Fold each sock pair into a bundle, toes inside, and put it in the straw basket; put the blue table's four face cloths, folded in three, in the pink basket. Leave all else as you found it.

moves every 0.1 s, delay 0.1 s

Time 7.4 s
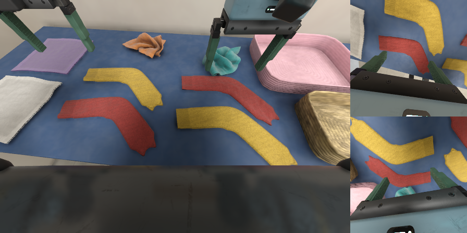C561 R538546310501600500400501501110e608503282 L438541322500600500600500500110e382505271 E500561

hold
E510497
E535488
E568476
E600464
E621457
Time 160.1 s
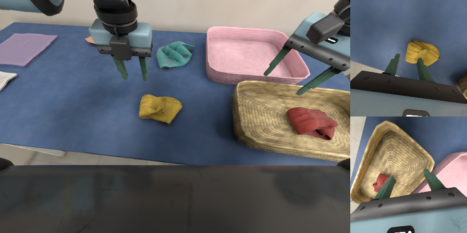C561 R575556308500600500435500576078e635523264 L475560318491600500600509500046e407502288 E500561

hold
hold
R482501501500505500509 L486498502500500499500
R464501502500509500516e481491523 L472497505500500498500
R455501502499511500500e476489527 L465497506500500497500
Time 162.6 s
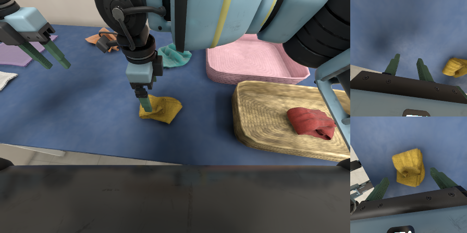C561 R485571312500600500503500600110e561517300 L415558328500600500600500500046e373515264 E500561

hold
hold
hold
L500500500
R500499500
hold
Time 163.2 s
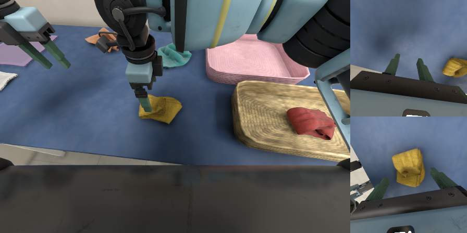C561 R485571312500600500503500600110e561517300 L415558328500600500600500500046e373514264 E500561

hold
hold
R499509500
R497517500500501500500
R497520499
R498519500500501500500
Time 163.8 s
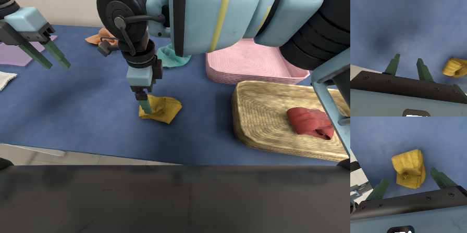C561 R484575312500600500504500600110e560519300 L415558328500600500600500501046e373515264 E500561

R500518500
R500517500
R500516500
R500516500
R500515500
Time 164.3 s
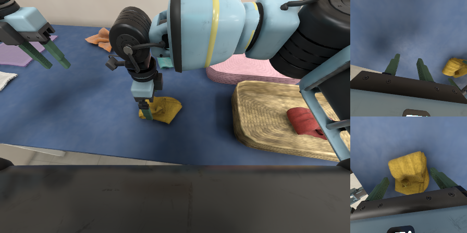C561 R484584311500600500504500600110e560524301 L415558328500600500600500501046e373514264 E500561

R500515500
R500514500
R500512500
R500507500
hold
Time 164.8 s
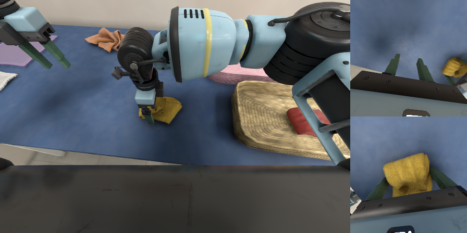C561 R484592311500600500504500600110e560529301 L415558328500600500600500501046e373514264 E500561

hold
hold
R500501500499500500497
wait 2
R500501500500500500496
hold
R500501499499500500497
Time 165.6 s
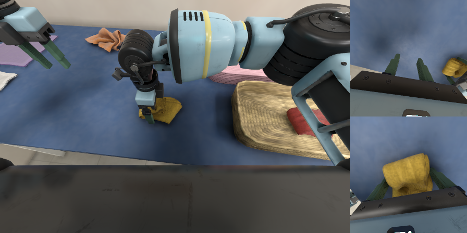C561 R484592312500600501505499600106e560529301 L415558328500600500600500501046e373515264 E500561

R500501499
R500501500499500500497
hold
R500501499499500500497
hold
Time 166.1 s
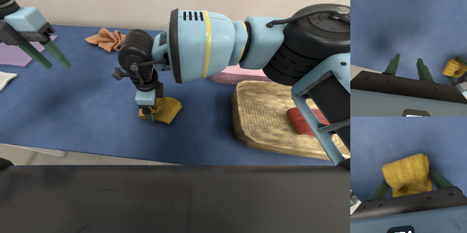C561 R484592312500600500505500600098e559529301 L415558328500600500600500501046e373515264 E500561

R500501499500500500497
hold
R500501500499500500497
hold
R500501499499500500497
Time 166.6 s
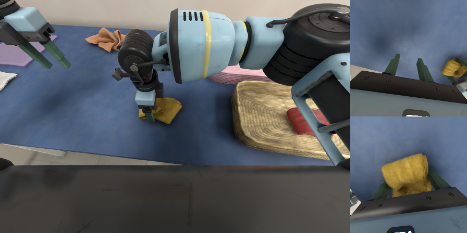C561 R484592312500600500505500600092e559529301 L415558328500600500600500501046e373515264 E500561

hold
R500501500500500500497
hold
R500501500499500500497
hold
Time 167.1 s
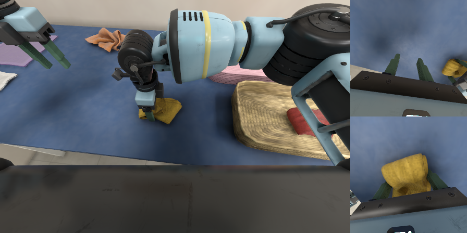C561 R484592312500600501505499600083e559529301 L415558328500600500600500501046e373515264 E500561

R500501499499500500497
hold
R500501499500500500497
hold
R500501500499500500497
